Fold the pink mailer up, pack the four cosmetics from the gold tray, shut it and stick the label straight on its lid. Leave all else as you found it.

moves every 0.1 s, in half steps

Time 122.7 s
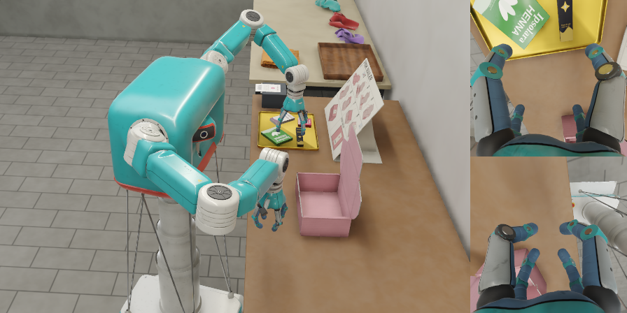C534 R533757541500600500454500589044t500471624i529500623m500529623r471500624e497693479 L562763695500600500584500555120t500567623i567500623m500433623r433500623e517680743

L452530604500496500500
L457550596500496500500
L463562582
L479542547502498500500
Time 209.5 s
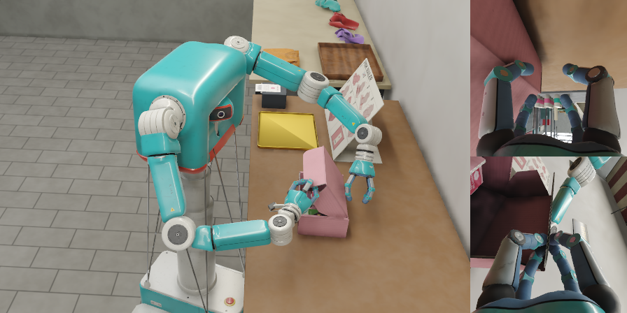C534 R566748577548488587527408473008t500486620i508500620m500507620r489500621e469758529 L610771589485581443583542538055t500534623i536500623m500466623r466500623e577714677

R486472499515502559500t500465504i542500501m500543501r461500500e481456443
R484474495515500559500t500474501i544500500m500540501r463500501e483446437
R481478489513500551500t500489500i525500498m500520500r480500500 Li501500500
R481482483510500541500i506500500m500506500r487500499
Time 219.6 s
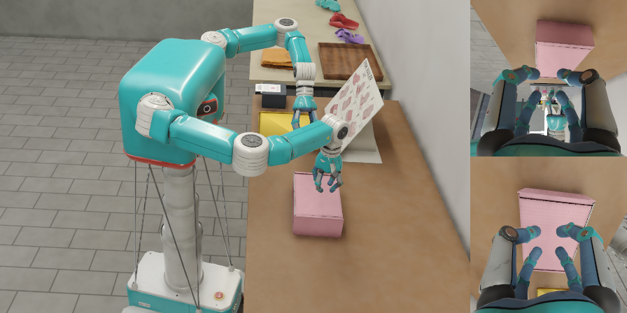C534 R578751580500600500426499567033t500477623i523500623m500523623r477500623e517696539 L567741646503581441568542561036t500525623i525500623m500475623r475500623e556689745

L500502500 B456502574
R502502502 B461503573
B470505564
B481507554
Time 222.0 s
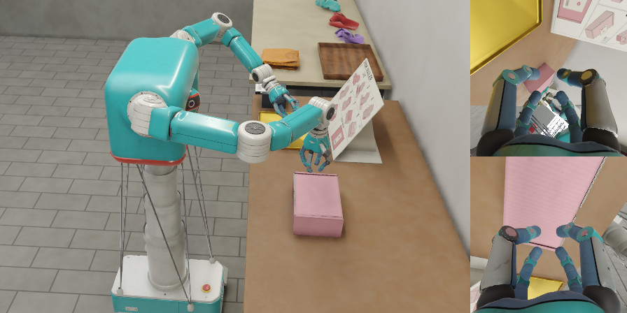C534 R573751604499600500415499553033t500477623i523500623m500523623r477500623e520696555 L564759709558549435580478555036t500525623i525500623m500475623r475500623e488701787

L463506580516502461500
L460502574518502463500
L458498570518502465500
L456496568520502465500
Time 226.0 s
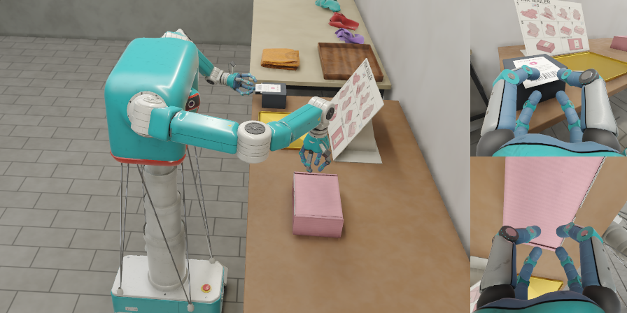C534 R573751604499600500415499553033t500477623i523500623m500523623r477500623e520696555 L529775797587500450465429439036t500525623i525500623m500475623r475500623e446722792

L531504480
L517502489
L504502496
hold
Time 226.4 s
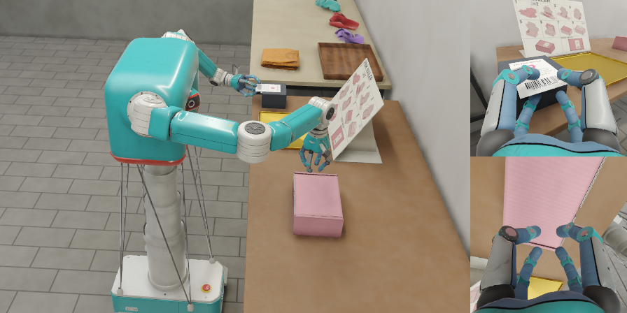C534 R573751604499600500415499553033t500477623i523500623m500523623r477500623e520696555 L532775795587500450465429439036t500525623i525500623m500475623r475500623e448722792

hold
L500500500t500495500i495500500m500504500r504500500
hold
L502500500t500494500m500504500
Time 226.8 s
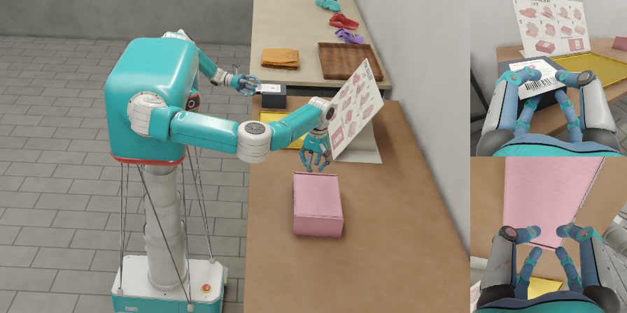C534 R573751604499600500415499553033t500477623i523500623m500523623r477500623e520696555 L532775795587500450465429439029t500521623i522500623m500478623r478500623e448722792

Lt500494500i495500500m500504500r504500500
Lt500495500i495500500m500504500r504500500
L500502500t500494500i495500500m500504500r504500500
L502500500t500494500i495500500m500504500r504500500
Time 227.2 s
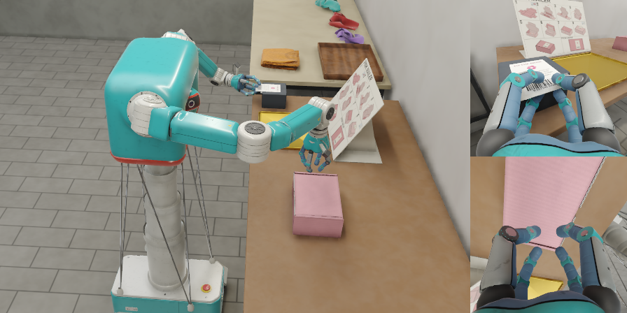C534 R573751604499600500415499553033t500477623i523500623m500523623r477500623e520696555 L533775795587500450465429439019t500514623i517500623m500482623r482500623e448722792

Lt500495500i495500500m500504500r504500500
Lt500494500i495500500m500504500r504500500
L500502500t500494500i495500500m500505500r504500500
Lt500494500i494500500m500505500r505500500
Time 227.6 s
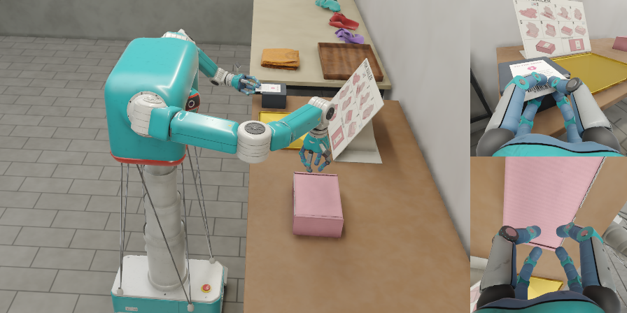C534 R573751604499600500415499553033t500477623i523500623m500523623r477500623e520696555 L533775795587500450465429439007t500507624i512500623m500487623r486500623e448722792

L500500500t500495500i494500500m500505500r505500500
Lt500499499i494500499m500505500r505500500
Li493500499m500505500r505500500
L500502500m500501500r506500500
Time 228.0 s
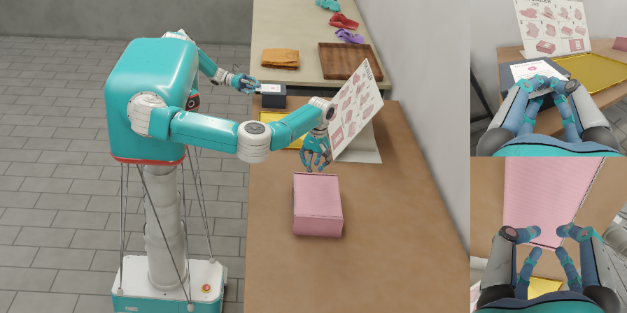C534 R573751605499600500415499553033t500477623i523500623m500523623r477500623e520696555 L533775795587500450465429439004t500507624i508500625m500490624r490500624e448722792

Lt500498499i495500498m500502499r502500499
Lt500492496i490500494m500509495r508500495
Lt500488494i484500490m500515492r513500492
Lt500488493i484500489m500514491r514500491
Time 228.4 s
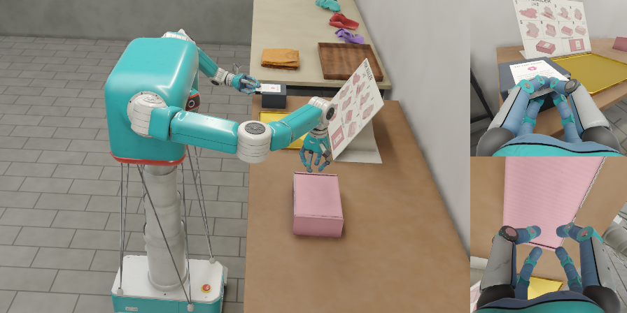C534 R573751604499600500415499553033t500477623i523500623m500523623r477500623e520696555 L533775795587500450465429439000t500506624i507500624m500492623r492500623e448722792

Li485500490m500513492r513500492
L498494500i485500490
L496482500i484500490
L494468502t500488493m500514492r513500492
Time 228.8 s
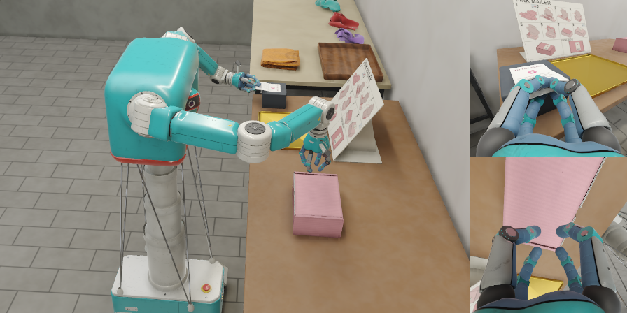C534 R573751604499600500415499553033t500477623i523500623m500523623r477500623e520696555 L533772795587500450465429439000t500506623i506500623m500493622r493500622e448720793

L490460505t500487492i482500488m500515491r514500491
L490452505
L490448505t500486492r515500491
L492458506t500486491i481500487r515500490
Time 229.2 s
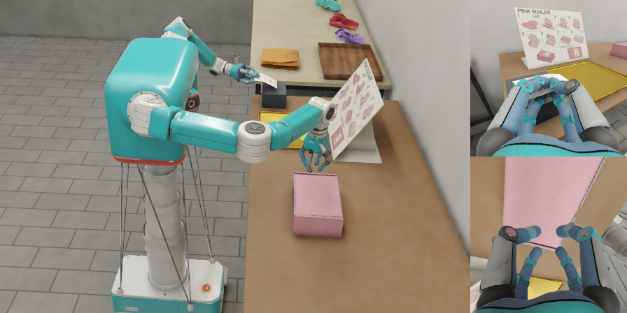C534 R573751604499600500415499553033t500477623i523500623m500523623r477500623e520696555 L531761796587500450465429439000t500506623i506500623m500493622r493500622e445709795

L496480502m500516490
L498498500
Lt500485491i480500487r516500490
Lt500485490
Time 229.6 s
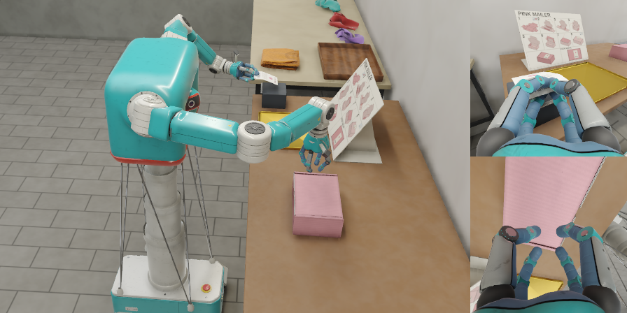C534 R573751604499600500415499553033t500477623i523500623m500523623r477500623e520696555 L531760796587500450465429439000t500506623i506500623m500493622r493500622e445707796

hold
L500496496500496498500
L507474476496482492500
L513452453495470488500
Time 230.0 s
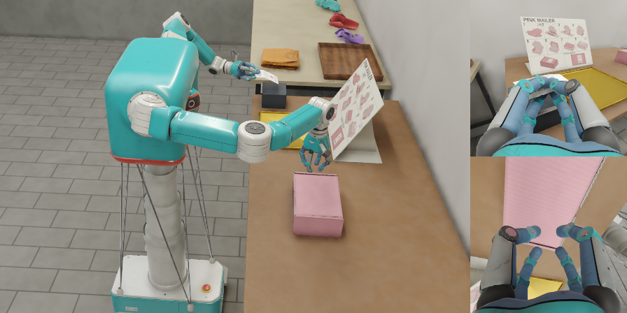C534 R573751605499600500415499553033t500477623i523500623m500523623r477500623e520696555 L533756793591496458468430437000t500505623i506500623m500493622r493500622e443704796

L515442439493464488500
L520442435493462488500e452490495
L522450431495466488500e448524491
L522460427495472488500e461552488
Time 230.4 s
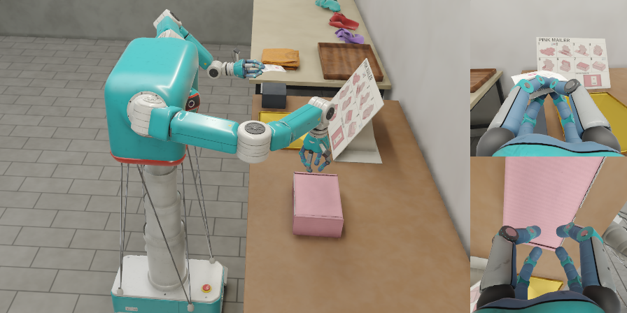C534 R572751604499600500415499553033t500477623i523500623m500523623r477500623e520696555 L537744778598485484478429433000t500505623i506500623m500493622r493500622e433702795

L526472421495480490500
L531484418496488492500
L533500412496496494500
L533512406498502496500
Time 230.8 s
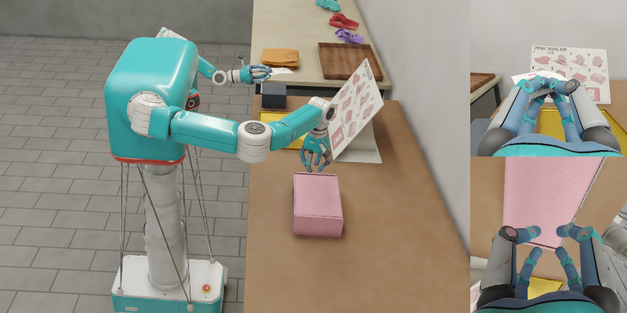C534 R572751604499600500415499553033t500477623i523500623m500523623r477500623e520696555 L545741760597479492479428434000t500505623i506500623m500493622r493500622e432719791

L535518404498506496500
L536520402498506496500
L538522400498508498500e552578465
L538520398498508498500e556572461
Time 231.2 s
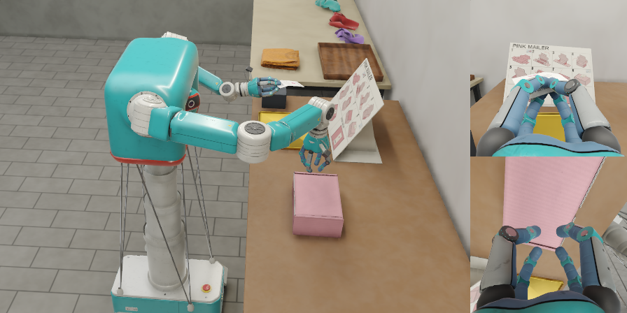C534 R572751604500600500415499553033t500477623i523500623m500523623r477500623e520696555 L553745738596476488474428436000t500505623i506500623m500493622r493500622e441739783

L538520398498508498500
L536520398498508498500
L536520400498508498500t500484489
L536520400498508498500
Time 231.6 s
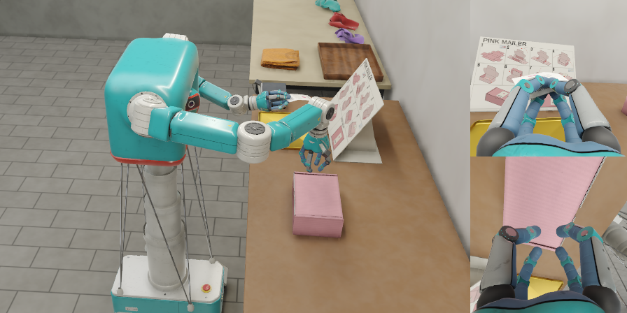C534 R573751604500600500415499553033t500477623i523500623m500523623r477500623e520696555 L561749715595474483469427439000t500505623i506500623m500493622r493500622e453754771

L534520400500508500500
L528516399500506502500
L516512399500506506500
L504506398501506510500
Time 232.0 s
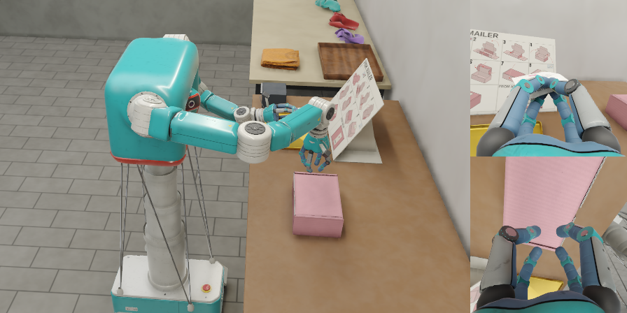C534 R573751604499600500415499553033t500477623i523500623m500523623r477500623e520696555 L567752693595476479468426441000t500505623i506500623m500493622r493500622e464763756

L492500397501504514500
L482496397503504520500e531516446
L474494394505504522500m500515491e537512446
L470492394505504524500
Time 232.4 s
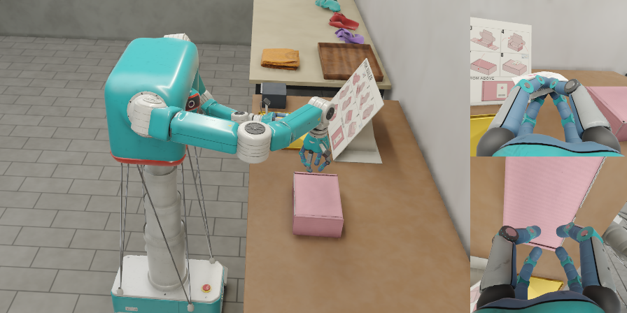C534 R573751604499600500415499553033t500477623i523500623m500523623r477500623e520696555 L563751670597491476478423440000t500505623i506500623m500493622r493500622e471767743

L468490394505502524500
L468488394505502524500e546500422
L468488394505504526500e568486430
L468490396505504526500e584472429
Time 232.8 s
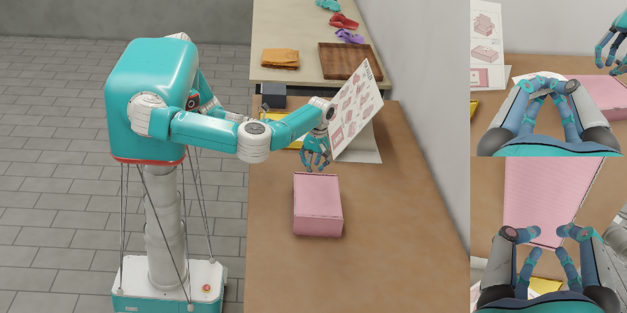C534 R573751604500600500415499553033t500477623i523500623m500523623r477500623e520696555 L556748646596510474491422438000t500505623i506500623m500493622r493500622e482767727

L468492396507502524500e585462421
L469490402505502522500e575456418
L479494441503502514500e545470448
L491498481
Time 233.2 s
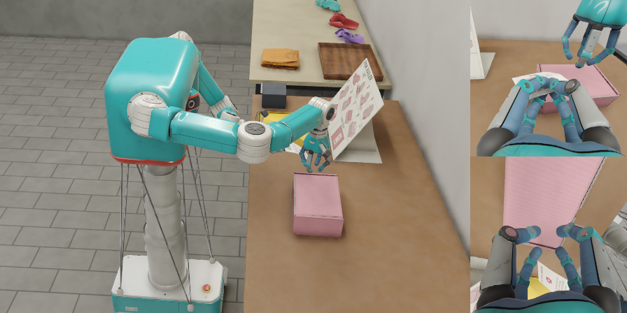C534 R573751604499600500415499553033t500477623i523500623m500523623r477500623e520696555 L551747630594523474501424435000t500505623i506500623m500493622r493500622e496760712

hold
hold
Lt500483489r515501491 B501500499
B506500490
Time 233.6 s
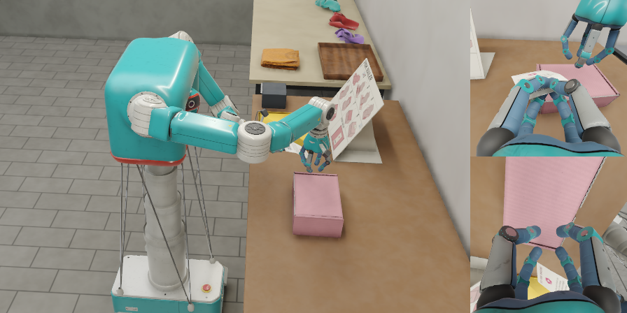C534 R573751604500600500415499553033t500477623i523500623m500523623r477500623e520696555 L552747630594523474501424435000t500505623i506500623m500493622r493500622e497760712

B516500474
L502504498 B526499456
R502506494 B534497442
B538496436
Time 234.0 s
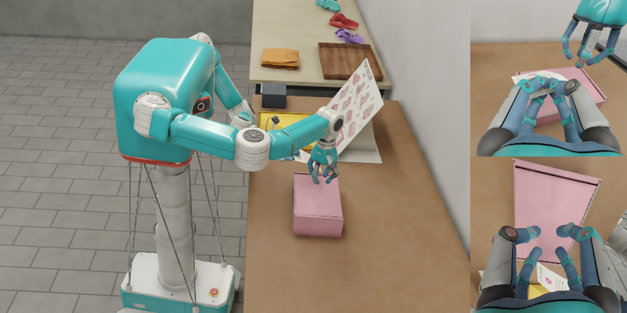C534 R577751584500600500424500565033t500477623i523500623m500523623r477500623e519696545 L560747613589523460491424436000t500505623i506500623m500493622r493500622e514760704

B539494442
L498502498 B536492457
B529491476
R500500502 L500500502t500483488m500514492r515501491 B518489495
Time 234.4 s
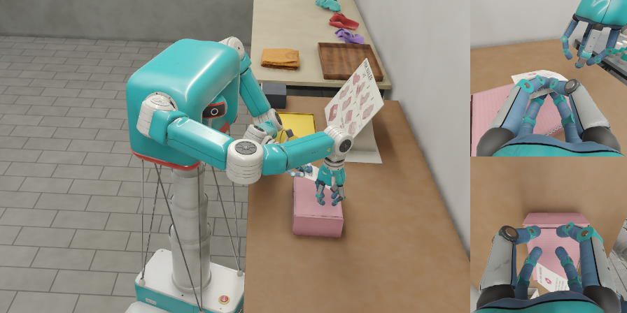C534 R579752561499600501436499577033t500477623i523500623m500523623r477500623e513696532 L568747592581523445480424438000t500505623i506500623m500493622r493500622e539760688

R496498506 L496498506
hold
hold
R500502496 L500502498
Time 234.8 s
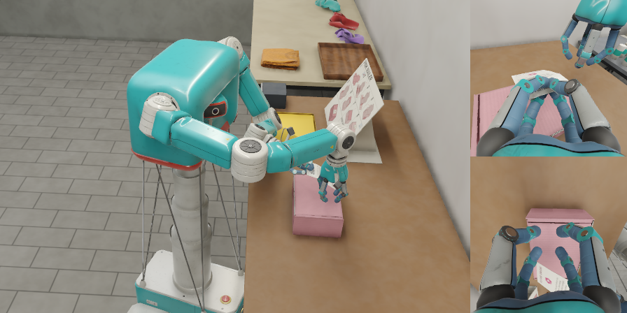C534 R581751565500600500434499575033t500477623i523500623m500523623r477500623e517696532 L568747596582523448482424438000t500505623i506500623m500493622r493500622e540760689

hold
hold
hold
hold
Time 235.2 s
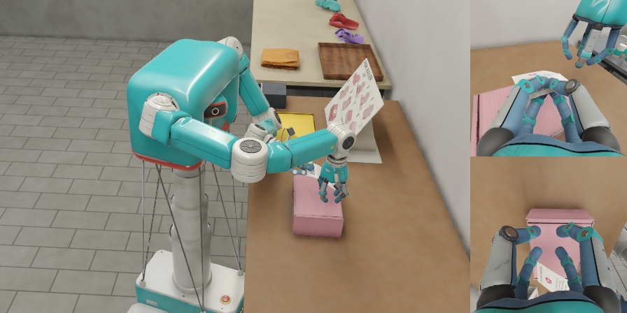C534 R581751565500600500434499575033t500477623i523500623m500523623r477500623e516696533 L569747596582523448482424438000t500505623i506500623m500493622r493500622e539760689

hold
hold
L500522496498500500500 B500500500
R498500504 L501544490496500500500
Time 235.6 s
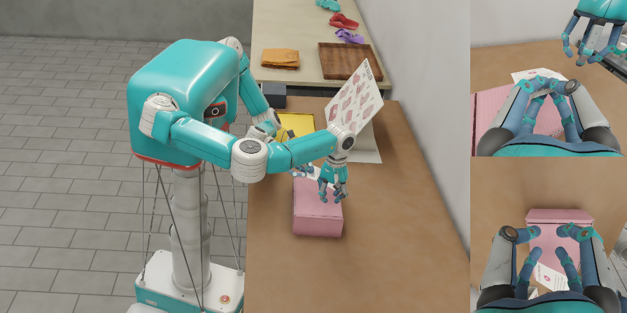C534 R581751565499600500434499575033t500477623i523500623m500523623r477500623e516696533 L568750595582523448482423439000t500505623i506500623m500493622r493500622e538760690

R503504520 L499548488496500500500
R514512539 L505548488496500502500
R518514545500502500500 L504542492
R513512549 L498530498500500504500
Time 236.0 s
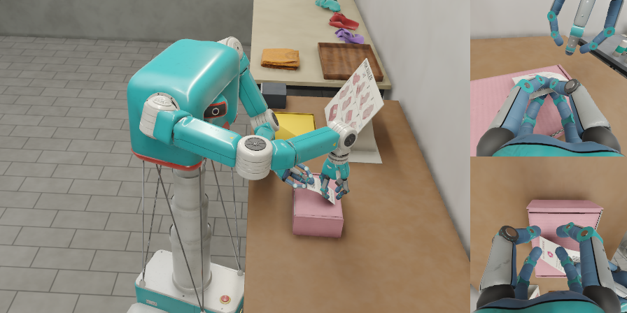C534 R584753573500600501435499576033t500477623i523500623m500523623r477500623e519697538 L569759593582522447483422440000t500505623i506500623m500493622r493500622e537761691

R513512551 L494520502501500514500
R515516551498502500500 L496516502503500524500
R513518549 L496514500502500530500
R507518546 L494512500502500530500
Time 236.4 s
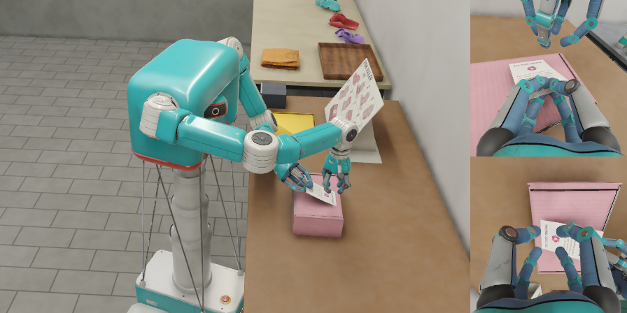C534 R587756584499600500435500576033t500477623i523500623m500523623r477500623e524699547 L569763593576538448498421439000t500505623i506500623m500493622r493500622e536762690

R500520538 L494510502502500530500
R496524532 L496510502502500530500
R490530528 L496510500502500530500
R487534523 L496510500503500526500
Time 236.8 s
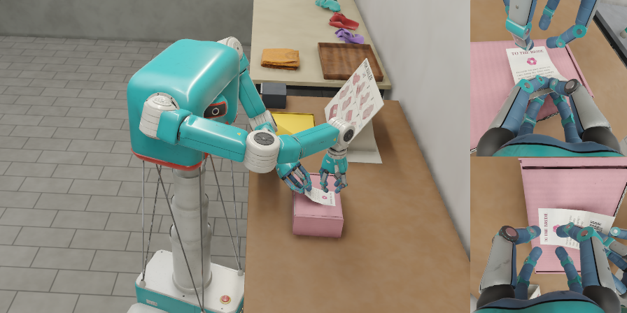C534 R586762590500600499435500576033t500477623i523500623m500523623r477500623e525702552 L568766593566555449516423438000t500505623i506500623m500493622r493500622e535762688

R489524515 L496506500503502516500e508494494
hold
hold
hold
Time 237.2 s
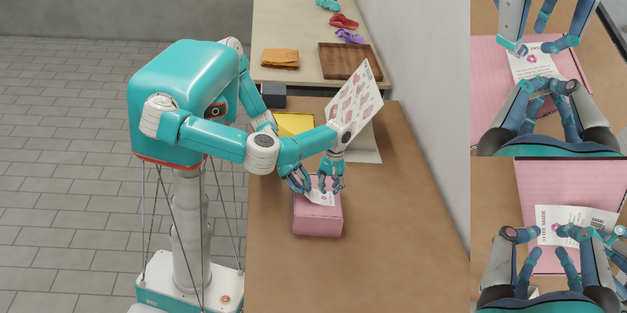C534 R585764592500600500435500576033t500477623i523500623m500523623r477500623e525704552 L568766593563559449519425437000t500505623i506500623m500493622r493500622e536761687

hold
hold
R500500498
hold
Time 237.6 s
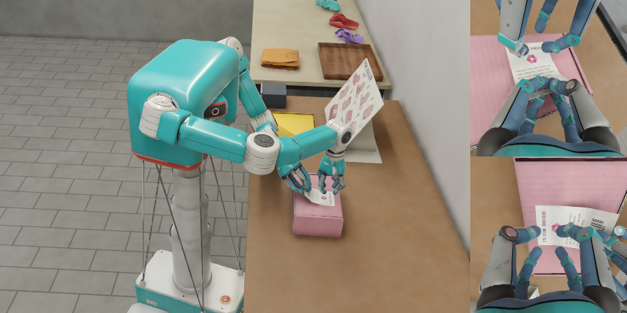C534 R585764591500600500435500576033t500477623i523500623m500523623r477500623e525704552 L568766593563559449519425437000t500505623i506500623m500493622r493500622e536761687

Lt500482488r514500492
hold
hold
R496522502500502500500
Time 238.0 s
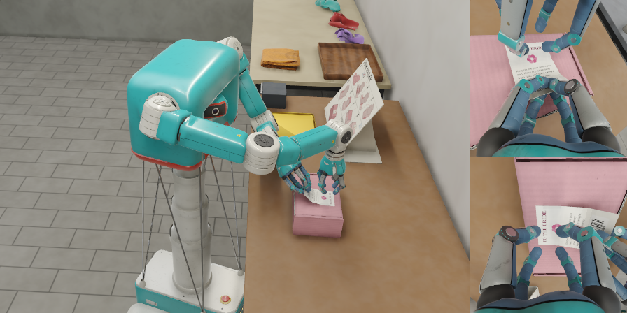C534 R586764591500600500435500576033t500477623i523500623m500523623r477500623e525704552 L568766593563559449519425437000t500505623i506500623m500493622r493500622e536761687

R494542502
R494544500
R496534500e496510500 L498502500
R498520500
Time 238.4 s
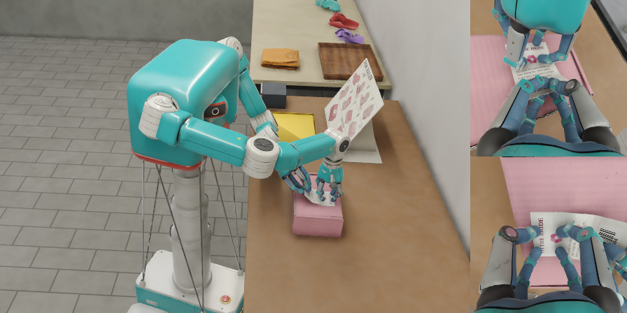C534 R585771591500600500436500577033t500477623i523500622m500523623r477500623e525707553 L568766593563559449519425437000t500505623i506500623m500493622r493500622e536761687

hold
R498510500 Li480500486m500513492
hold
Ri502500501m500502501 Lt500486491i484500490m500510495r511500494
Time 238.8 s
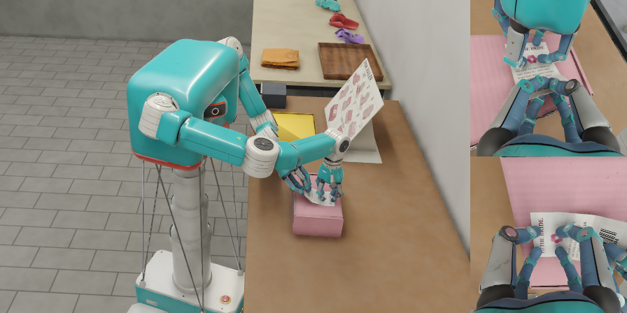C534 R585772591500600500436500577032t500477623i523500622m500523623r477500623e525707553 L568766593563559449519425437000t500505623i506500623m500493622r493500622e536761687

Lt500495497i494500497m500504498r504500498
Lt500501500i501500500m500499500r499500500
Rr499500501 Lt500502500i502500500m500498500r498500500
Rt500499501i503500502 Lt500503500i503500500m500497500r496500500
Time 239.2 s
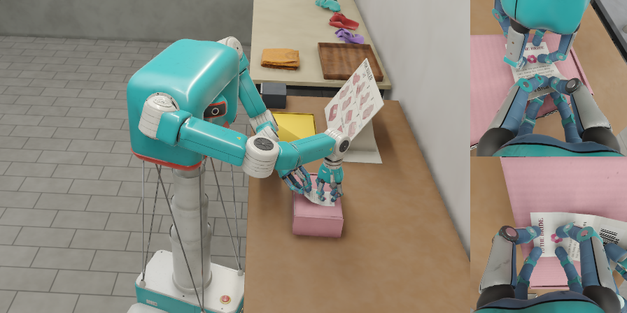C534 R585772591500600500436500577032t500477623i523500622m500523623r477500623e525707553 L568766593563559449519425437003t500508624i509500624m500491623r492500623e536761687

Rm500503502 Lt500504500i504500500m500496500r495500500
Lt500513499i511500499m500487499r485500500
Lt500513499i512500499m500488500r481500500
Lt500510500r479500501
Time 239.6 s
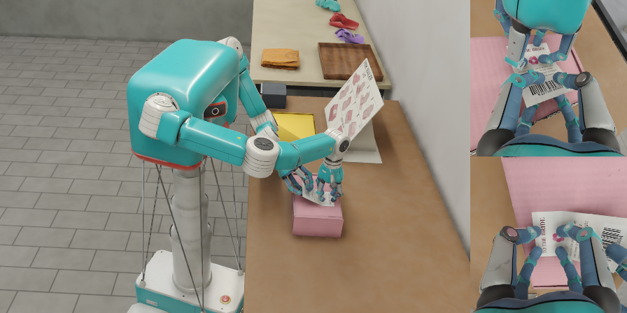C534 R585772591500600500436500577033t500477623i524500624m500524624r478500623e525707553 L568766593563559449519425437025t500519623i518500623m500481622r482500621e536761687

Ri503500501r498500501 Lr482500501
Lr486500501
Rt500498500m500502500 Lt500501500r489500501
Rr497500501 L494496498
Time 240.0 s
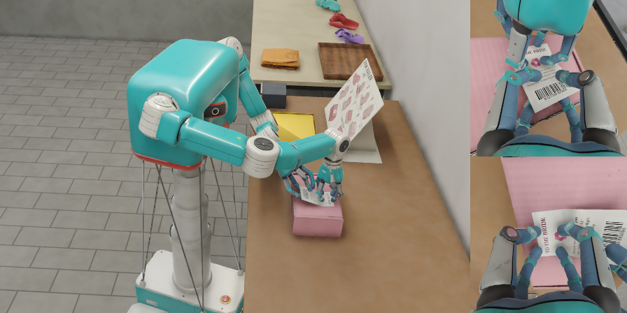C534 R585772591500600500436500577034t500477623i525500624m500524624r477500623e525707553 L568766593563559449519425437031t500522623i522500623m500478623r472500622e536761687

Rt500498500
Ri499500500m500501500 Lr495500501
Lr496500502
Rr496500501 L494498500
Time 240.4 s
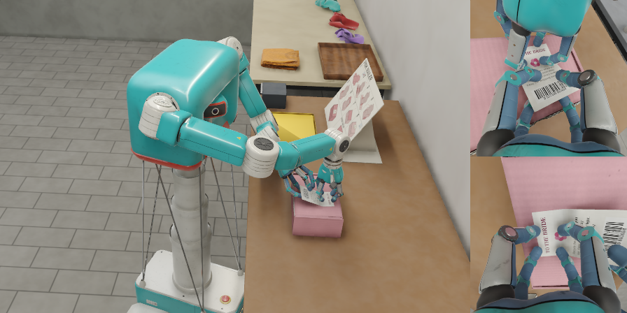C534 R585772591500600499436500577036t500476623i525500624m500525623r478500623e525707553 L568766593563558449519425437031t500522623i522500623m500478623r472500623e536761687

Rm500499500 L496498500r497500502
L496500500r498500501
Ri498500500 L490498499r500500501
Rr496500501 L484498501r507500499
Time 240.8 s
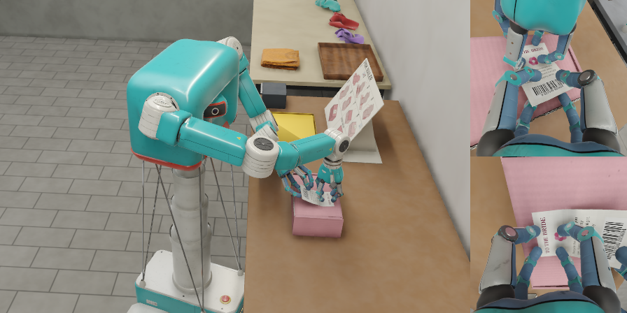C534 R585772591500600499436500577035t500476623i525500624m500524623r477500623e525707553 L566765593563558449519425437031t500522623i522500623m500478623r470500624e536761687

L478498503
Rt500500501 L474496503r506500499
Ri498500500m500499500 L472494502
L468492504r502500500
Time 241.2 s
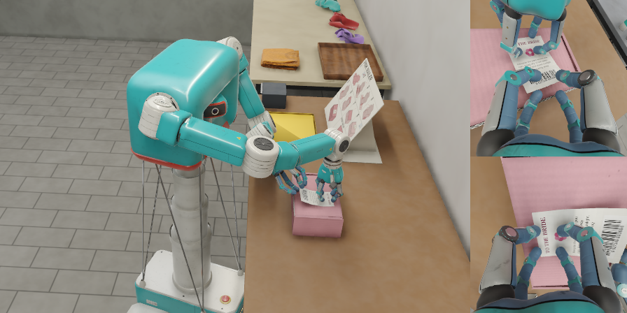C534 R585772591500600499436501577034t500476623i524500624m500524623r476500623e525707553 L560764593563558449519425437031t500522623i522500623m500478623r477500623e534762686

Ri498500499 L462488504
L460488504
L474494503
Ri501500500
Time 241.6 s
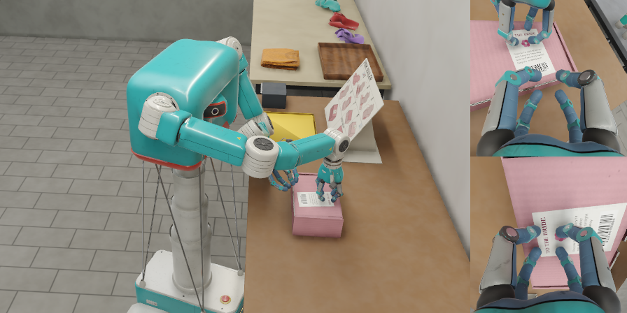C534 R585772591500600499436501577034t500477623i522500623m500524623r476500623e525707553 L554761594563558449519425437031t500522623i522500623m500478623r478500623e532762685

hold
L500502500
Rr498500501
hold
